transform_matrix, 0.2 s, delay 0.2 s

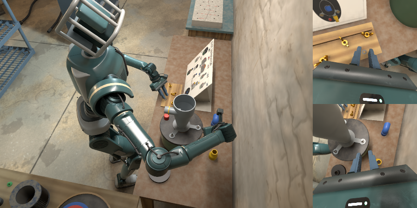R 456 -370 254, 7 58 -81, 99 -12 0, 21. L 399 72 44, 30 -51 -81, -86 -51 -1, 22. Base. Camera 37 -843 1198, 19 59 -78, 95 -33 -1
right matrix: 0.101 0.993 0.067 0.456 0.805 -0.121 0.581 -0.370 0.585 -0.004 -0.811 0.254; gripper: 0.021
left matrix: 0.404 -0.863 0.305 0.399 -0.697 -0.506 -0.508 0.072 0.592 -0.007 -0.806 0.044; gripper: 0.022
base: 0.000 0.000 0.000

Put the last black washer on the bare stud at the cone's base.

right matrix: 0.101 0.993 0.068 0.456 0.805 -0.122 0.581 -0.370 0.585 -0.004 -0.811 0.254
left matrix: 0.404 -0.862 0.305 0.401 -0.697 -0.506 -0.508 0.067 0.592 -0.007 -0.806 0.024
